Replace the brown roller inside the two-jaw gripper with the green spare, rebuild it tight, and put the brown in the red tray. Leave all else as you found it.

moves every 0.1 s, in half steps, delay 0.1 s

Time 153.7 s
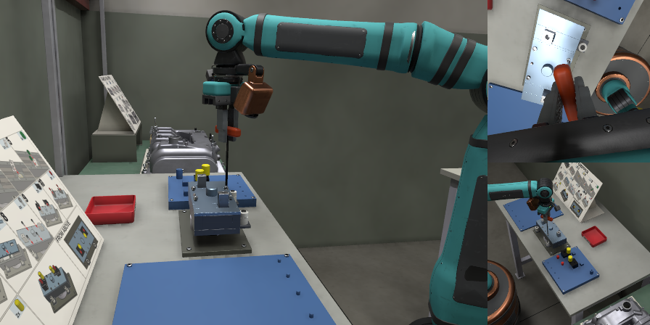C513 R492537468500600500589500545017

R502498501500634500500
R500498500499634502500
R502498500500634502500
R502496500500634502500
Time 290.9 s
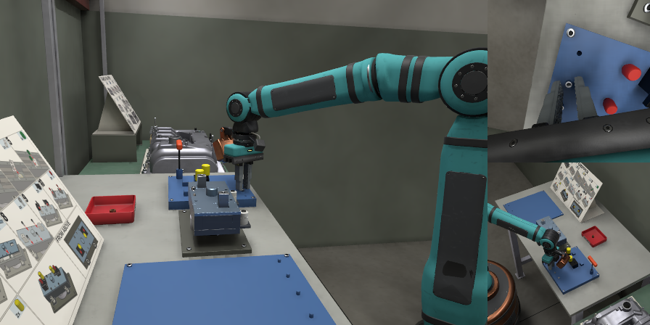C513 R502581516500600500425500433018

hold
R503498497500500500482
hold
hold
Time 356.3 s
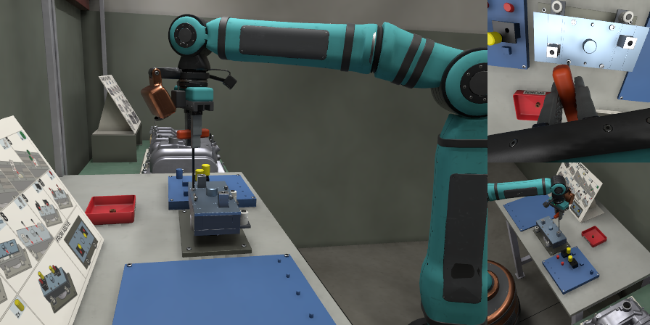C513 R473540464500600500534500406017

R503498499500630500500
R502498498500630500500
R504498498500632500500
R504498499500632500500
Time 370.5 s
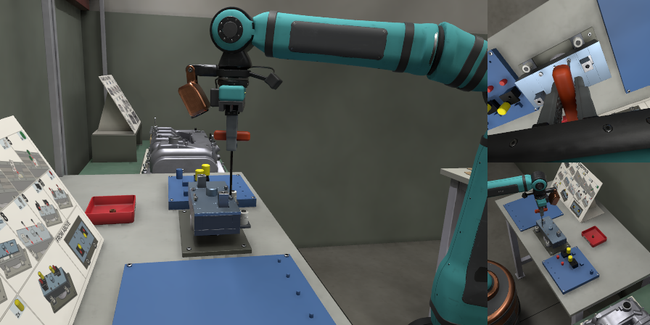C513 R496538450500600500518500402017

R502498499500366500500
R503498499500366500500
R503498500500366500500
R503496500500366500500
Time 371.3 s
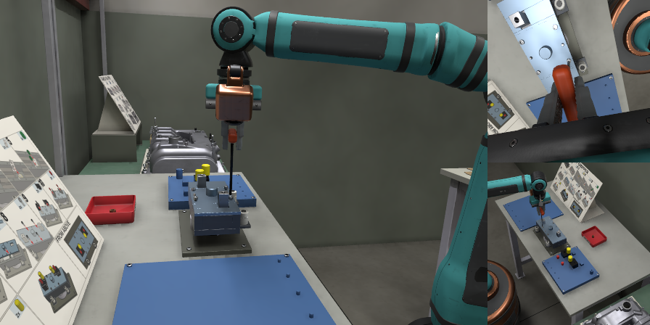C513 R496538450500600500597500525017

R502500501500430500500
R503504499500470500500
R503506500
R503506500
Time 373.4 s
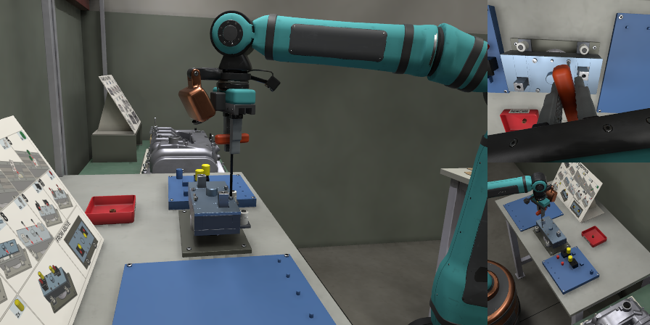C513 R496539450500600500527500404017

R502498500500634502500
R502498500500634500500
R502498500500634500500
R502498499500634500500
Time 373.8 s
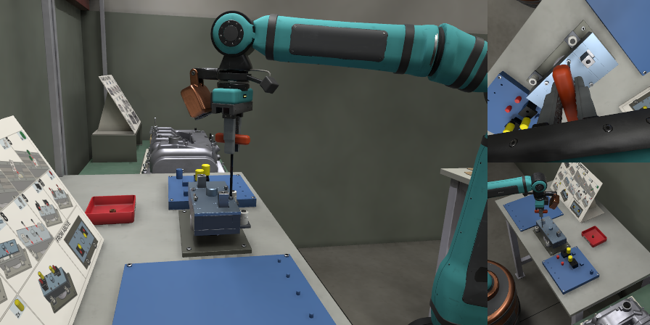C513 R496539450500600500447499415017

R502498499500634500500
R501498498500636500500
R501498498500636500500
R502498499500634500500
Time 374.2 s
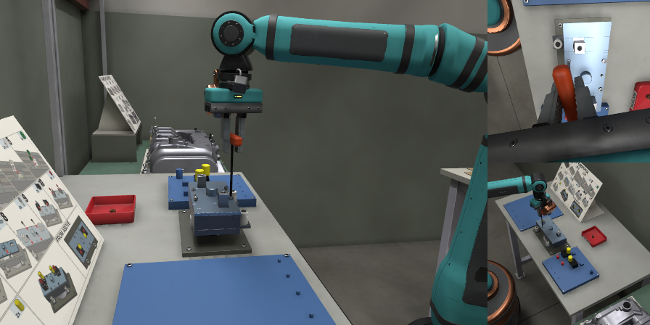C513 R496539450500600500402500482017

R502498500498634500500
R502498500498634500500
R502498499498634501500
R502498499500634500500
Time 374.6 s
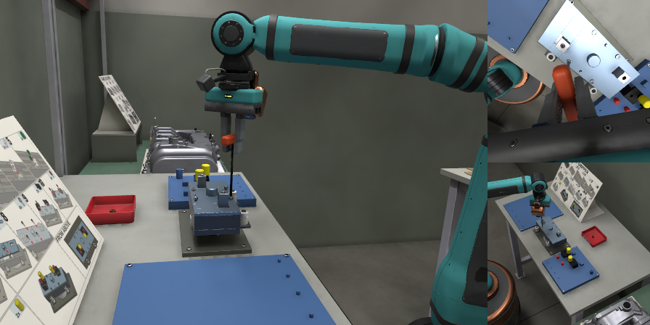C513 R496539450500600500426500568017

R501498499500634500500
R501496498499628502500
R501492498497588501500
R502486498498538502500
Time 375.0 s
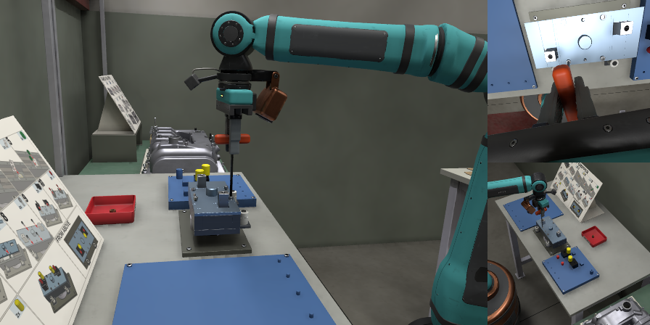C513 R496540450500600500487500599017

R502486500498466502500
R502490500500412502500
R502496500502378500500
R502498501502368501500
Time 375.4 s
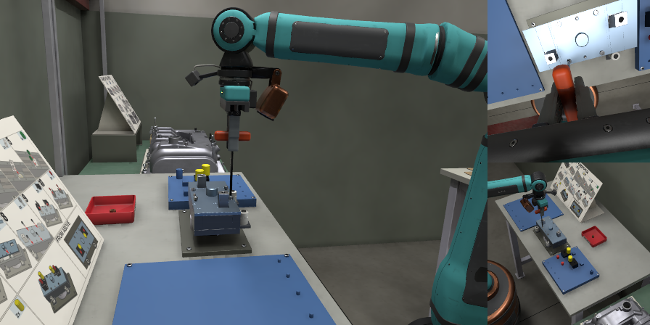C513 R496538450499600499466500594017

R501498498502366501500
R503498500500366500500
R502498499500366500500
R502498499502366499500
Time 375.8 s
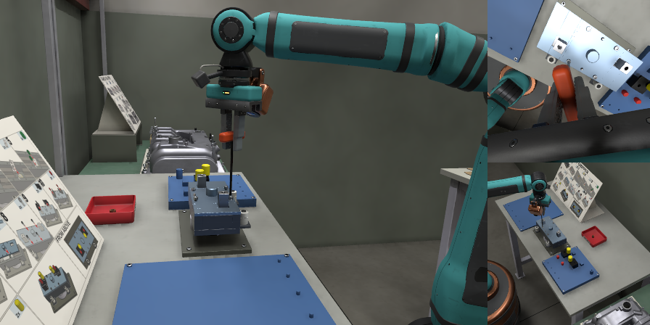C513 R496538450500600500404500529017

R500498500501366502500
R502498500500366502500
R502498500500366500500
R503498499500366500500
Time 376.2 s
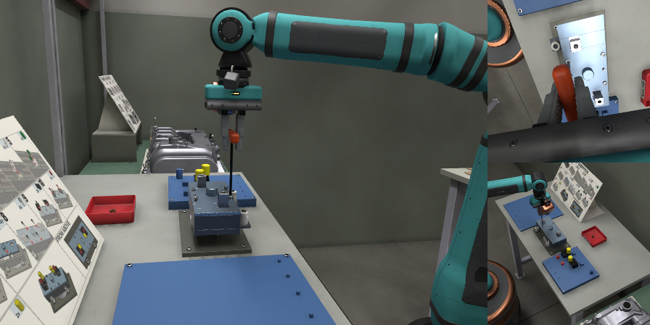C513 R496538450500600500409500459017

R503498499500366500500
R503498500500366500500
R503498500500366500500
R502498499500366500500
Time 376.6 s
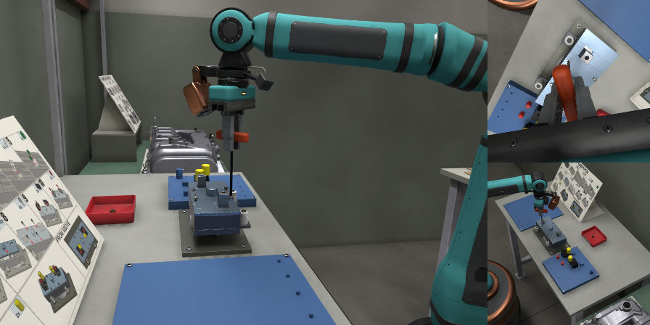C513 R496538450500600500469500405017

R502498500500366500500
R502496500498366500500
R502496500498366500500
R503498499500366500500
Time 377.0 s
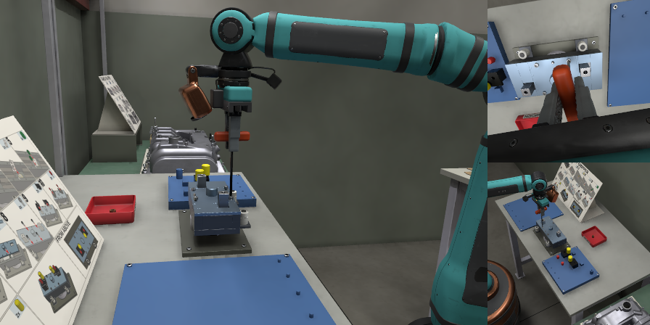C513 R496538450500600500557500418017

R503498500500366500500
R503498500500366500500
R503498501500366500500
R502498499500366500500
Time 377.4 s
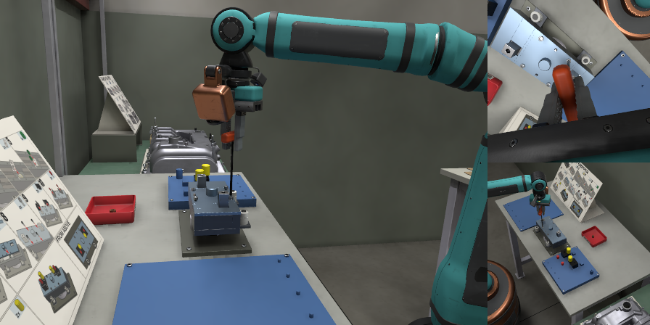C513 R496538450500600500597500476017

R502498500500366500500
R502498500500374498500
R502500501501412498500
R503502499500456500500
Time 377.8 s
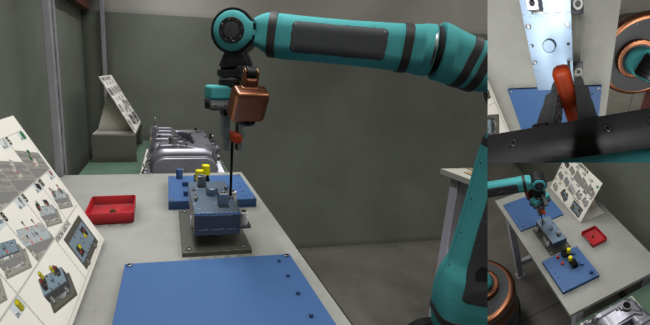C513 R496538450500600500585500553017

R503506500500488500500
R503506500
hold
R501500498500498500500
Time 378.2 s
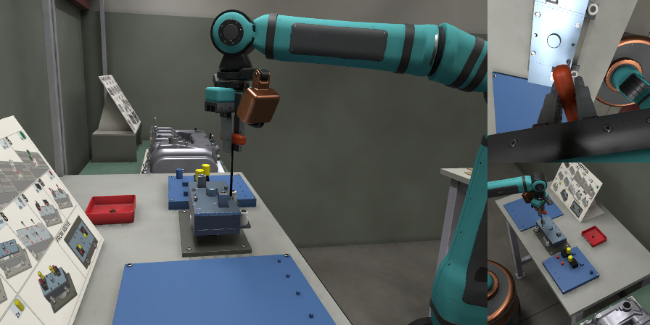C513 R496539450500600500578500562017

hold
hold
hold
R503498500499546502500
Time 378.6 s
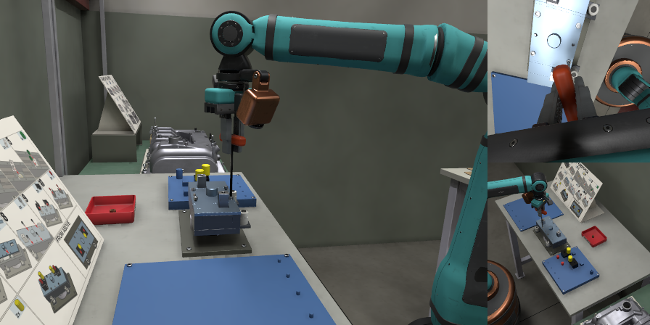C513 R496540450500600500578500563017

R503498500499592502500
R503498500499628502500
R501498498500632500500
R500498500500634500500
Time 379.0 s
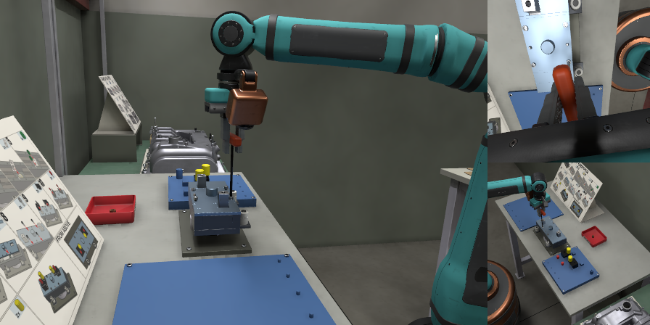C513 R496540450500600500600500504017

R500498500500634500500
R502498500500634502500
R502498499501634502500
R502498499499634503500
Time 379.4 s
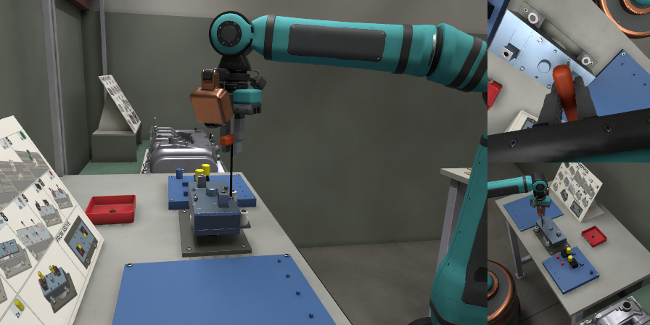C513 R496540450500600500571500429017

R503498500500634503500
R503498499501634503500
R503498499501634503500
R500498500500634500500
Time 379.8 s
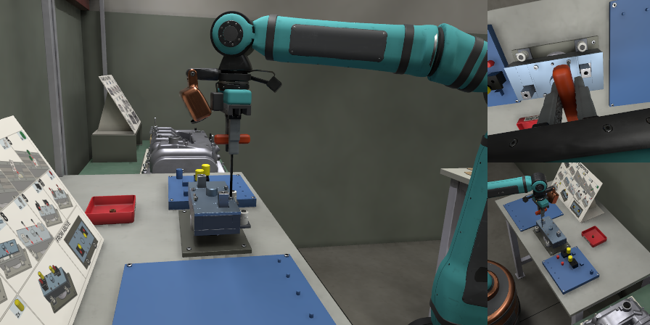C513 R496540450500600500496500400017

R500498500500634500500
R502498500500634500500
R502498499501634502500
R503498500500634503500
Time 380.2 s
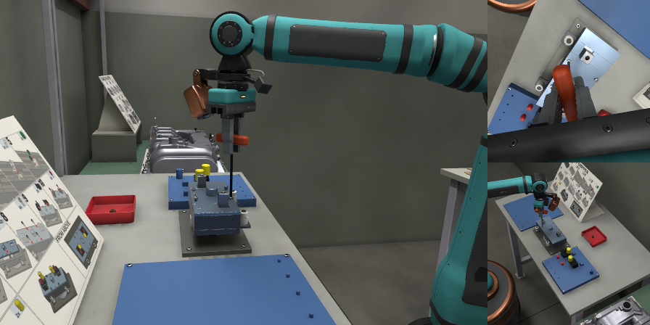C513 R496540450500600500424500435017

R503498500500634500500
R502498501500634500500
R502498499500634500500
R502498500500636500500
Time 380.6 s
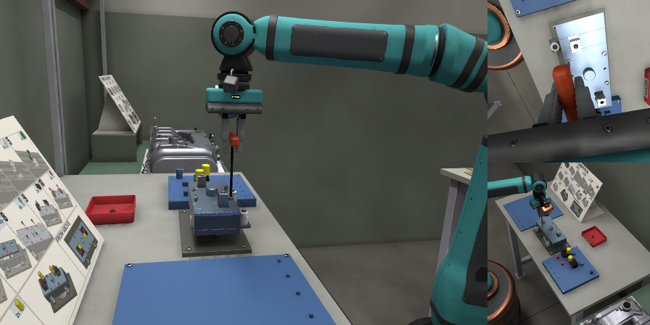C513 R496540450500600500401500512017

R502498500500636500500
R502498499500634500500
R502498499498634501500
R501498499499634501500
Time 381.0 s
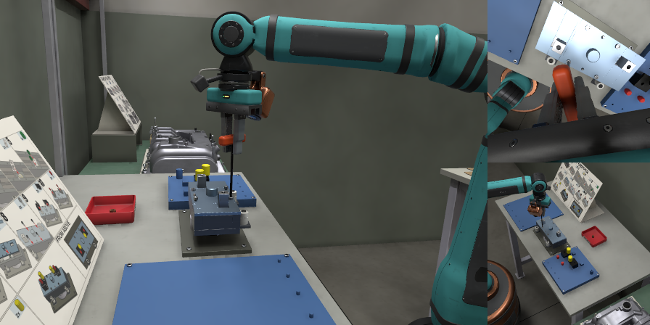C513 R496540450500600500434500575017

R501496498499628502500
R501492498500588500500
R502486500500536500500
R502486500498466502500
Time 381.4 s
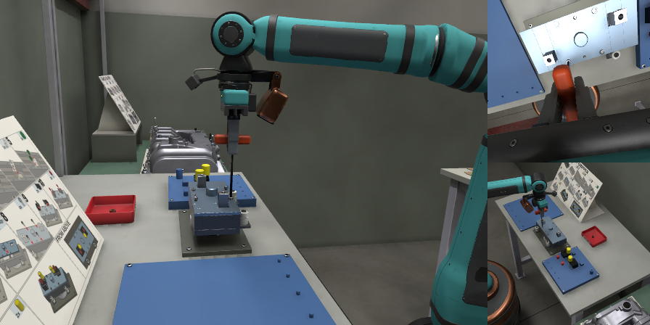C513 R496539450500600501496499600017

R502490500498412502500
R502498500500378500500
R502498501502368501500
R502498501502368501500
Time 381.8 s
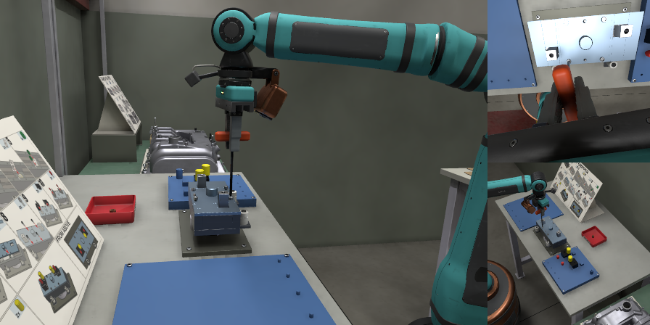C513 R496538450500600500439500579017

R503498500500368500500
R502498499502366499500
R502498499502366499500
R502498499501366502500
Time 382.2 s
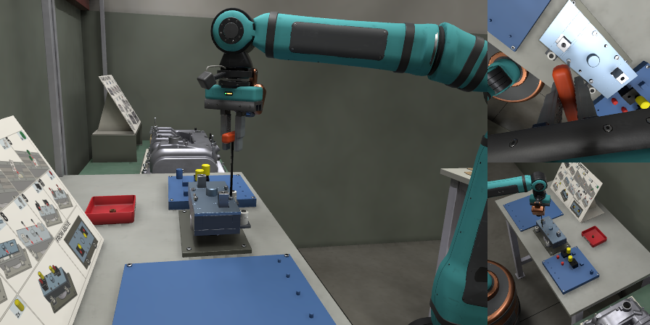C513 R496538450500600500402500519017

R502498500500366502500
R502498500500366500500
R501498498500366500500
R501498498500366500500
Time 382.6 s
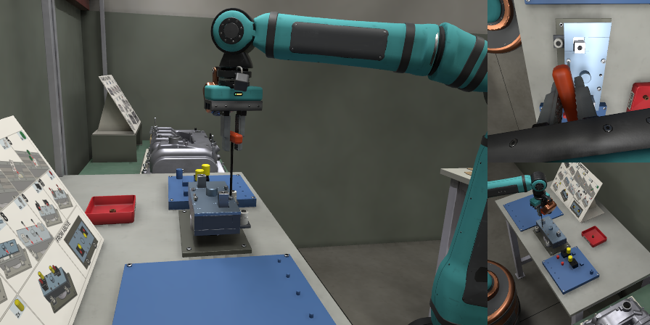C513 R496538450500600500419500441017

R503496500500366500500
R503496500500366500500
R502498499500366500500
R502498500500366500500
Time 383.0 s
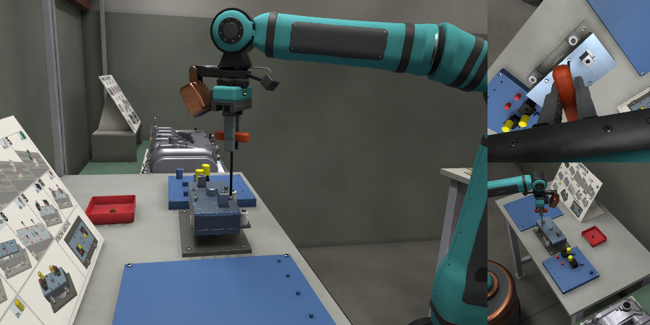C513 R496538450500600500489500401017

R502498500500366500500
R504498501500366500500
R503498499498366499500
R503498499498366499500
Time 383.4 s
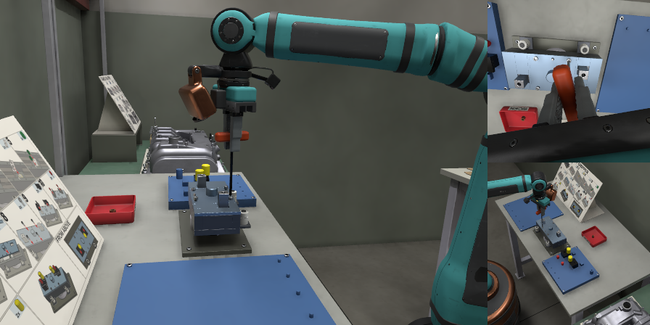C513 R496538450499600500565501424017

R501496499500366500500
R502498499500366500500
R502498499500364500500
R502498500500364500500
